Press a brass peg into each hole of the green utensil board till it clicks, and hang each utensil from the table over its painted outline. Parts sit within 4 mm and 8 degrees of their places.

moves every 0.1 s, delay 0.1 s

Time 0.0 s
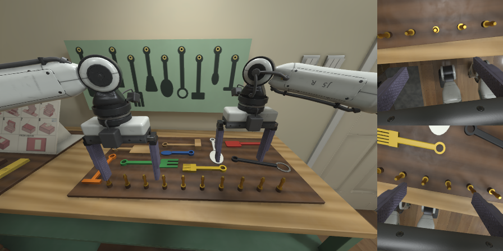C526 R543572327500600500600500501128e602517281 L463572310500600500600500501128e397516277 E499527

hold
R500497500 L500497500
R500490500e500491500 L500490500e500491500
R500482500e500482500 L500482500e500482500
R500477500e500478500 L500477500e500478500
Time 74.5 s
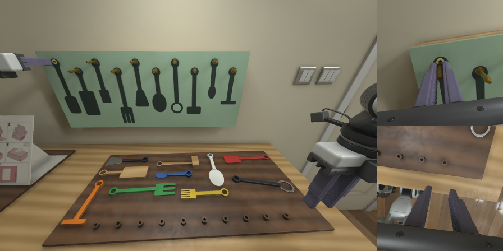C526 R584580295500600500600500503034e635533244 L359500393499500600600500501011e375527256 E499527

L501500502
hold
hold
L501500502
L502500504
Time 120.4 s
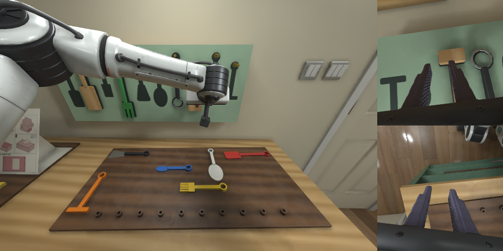C528 R601579269500600500404500527034e636534206 L518548378502553585400501502034e445496300 E516529

L514545488481499500500
L514544488481499500500
L514544489481500500500
L514545489482500500500e518522508
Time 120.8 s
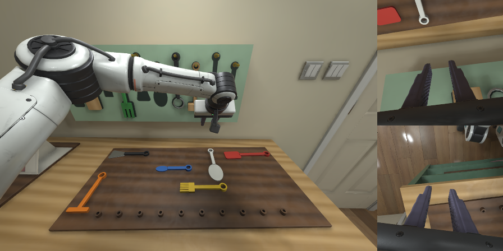C528 R601579269500600500404500527034e635534206 L524568372501575566400501500034e452505304 E516529

L513545490482500500500
L513543490482500500500
L513544491482499500500
L512544493484499500500
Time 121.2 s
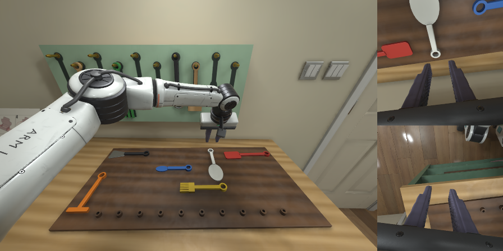C528 R601579269500600500404500527034e636534206 L530588367500591542400500500034e461517308 E516529

L510542495486500500500
L506531498492500500500
L502518501497500500500
L500507502
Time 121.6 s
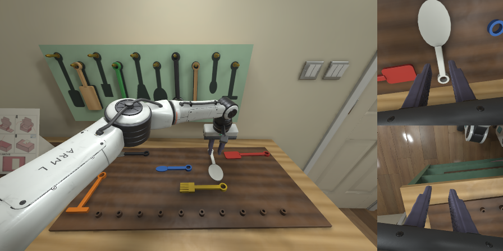C528 R601579269500600500404500527034e635534206 L534604365499597526400500499034e471531308 E516529

L500502501
hold
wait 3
L500499500
hold
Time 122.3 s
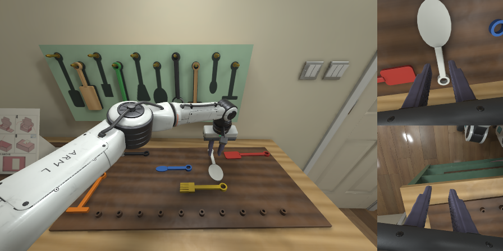C528 R601579269500600500404500528034e636534206 L534605366499597526400500499034e471532308 E516529

hold
hold
L500509503e503503499
L499518506e505508499
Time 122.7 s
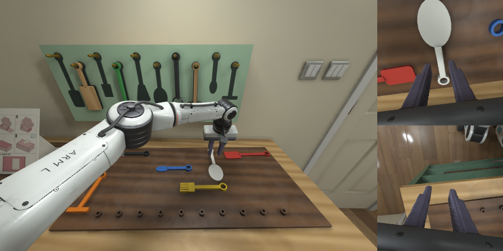C528 R601579269500600500404500527034e636534206 L534605366500597526400500499034e471532308 E516529

L500522507
L500522506
L500517504
L500511503500500500466
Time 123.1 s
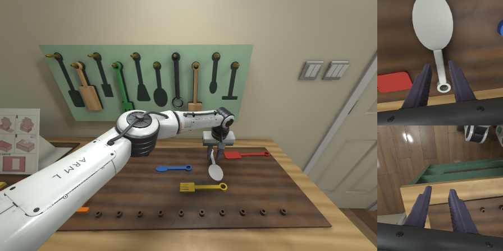C528 R601579269500600500404500527034e635534206 L534615369499597526400500499034e474538308 E516529

L500506502
L500503501
hold
hold
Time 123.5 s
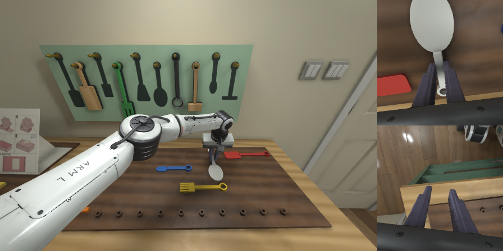C528 R601579269500600500404500527034e636534206 L534617369499597526400500499015e475540307 E516529

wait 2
L500488500
L499476500
L495465497
L489460494e479470503
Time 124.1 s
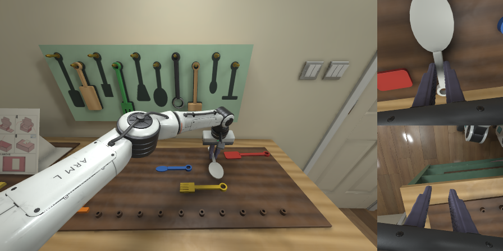C528 R601579269500600500404500528034e635535206 L533610369500597526400500499015e472534308 E516529

L480456491
L472456488
L468457488499501500500
L466459490501501500500e460472499
